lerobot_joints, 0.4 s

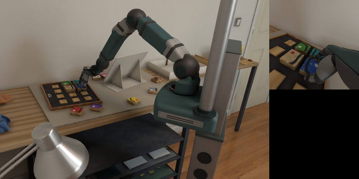R joints 18 55 93 -13 31, 701 -180 40, 28 23 -93, 74 -68 5, 33, tips 15 13 124, 15 78 126, 7 45 63. Torso joints 660. Base. Camera -82 1109 708, 29 -86 -41, -93 -35 8
{"j1.pos": 18.3, "j2.pos": 55.2, "j3.pos": 93.2, "j4.pos": -12.7, "j5.pos": 30.9, "grip.pos": 35, "thumb_x.pos": 15.1, "thumb_y.pos": 13.1, "thumb_z.pos": 124.3, "index_x.pos": 15.3, "index_y.pos": 78.5, "index_z.pos": 125.6, "middle_x.pos": 6.7, "middle_y.pos": 44.8, "middle_z.pos": 62.6, "t1.pos": 659.8, "forward.pos": 0.0, "left.pos": 0.0, "turn_left.pos": 0.0}

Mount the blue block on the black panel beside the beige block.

{"j1.pos": 18.4, "j2.pos": 55.1, "j3.pos": 93.6, "j4.pos": -12.9, "j5.pos": 30.9, "grip.pos": 42, "thumb_x.pos": 15.2, "thumb_y.pos": 9.3, "thumb_z.pos": 124.4, "index_x.pos": 15.3, "index_y.pos": 82.2, "index_z.pos": 125.7, "middle_x.pos": 6.7, "middle_y.pos": 44.8, "middle_z.pos": 62.5, "t1.pos": 659.7, "forward.pos": 0.0, "left.pos": 0.0, "turn_left.pos": 0.0}
